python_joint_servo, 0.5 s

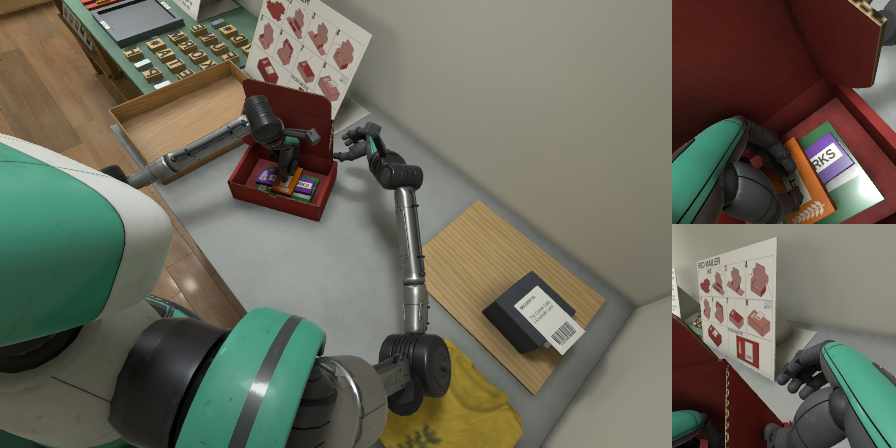R joints 36 35 -21 97 62 -49 48, 617 -127 136, 13 81 -57, 99 -16 0, 42, tips 13 20 124, 21 77 126, 4 76 125, -13 75 122, -28 73 109. L joints 62 10 -52 81 31 -95 49, 556 -5 57, -27 -1 -96, -96 0 27, 17, tips 15 -29 125, 23 -60 124, 6 -62 124, -10 -40 66, -21 -39 60. Torso joints 228. Base. Camera 47 -263 734, 51 12 -85, 30 -95 4
right.servo_j([0.630, 0.616, -0.370, 1.700, 1.077, -0.859, 0.836])
right.gripper.move(0.042)
right.move_thumb(0.013, 0.020, 0.124)
right.move_index(0.021, 0.077, 0.126)
right.move_middle(0.004, 0.076, 0.125)
right.move_ring(-0.013, 0.075, 0.122)
right.move_little(-0.028, 0.073, 0.109)
left.servo_j([1.077, 0.172, -0.909, 1.420, 0.542, -1.651, 0.847])
left.gripper.move(0.017)
left.move_thumb(0.015, -0.029, 0.125)
left.move_index(0.023, -0.060, 0.124)
left.move_middle(0.006, -0.062, 0.124)
left.move_ring(-0.010, -0.040, 0.066)
left.move_little(-0.021, -0.039, 0.060)
torso.move(0.228)
base.move(0.000, 0.000, 0.000)

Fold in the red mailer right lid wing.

right.servo_j([0.689, 0.513, -0.443, 1.666, 0.948, -0.861, 0.919])
right.gripper.move(0.027)
right.move_thumb(0.015, 0.023, 0.124)
right.move_index(0.021, 0.066, 0.125)
right.move_middle(0.004, 0.066, 0.125)
right.move_ring(-0.013, 0.065, 0.122)
right.move_little(-0.028, 0.063, 0.109)
left.servo_j([1.067, 0.166, -0.917, 1.392, 0.547, -1.640, 0.840])
left.gripper.move(0.030)
left.move_thumb(0.015, -0.029, 0.124)
left.move_index(0.026, -0.078, 0.128)
left.move_middle(0.007, -0.070, 0.128)
torso.move(0.227)
